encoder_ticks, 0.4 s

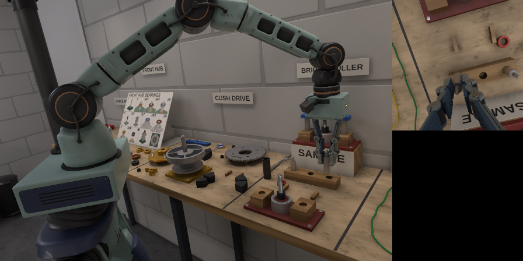R joints -3 56 -8 65 9 59 -46, 665 -14 102, 0 1 -100, -64 77 1, 17. Torso joints 434. Base. Camera 255 -687 436, 8 96 -27, 98 -12 -14
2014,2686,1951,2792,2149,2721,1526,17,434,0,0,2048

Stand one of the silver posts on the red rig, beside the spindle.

2069,2565,1954,3005,2143,2631,1450,0,434,0,0,2048
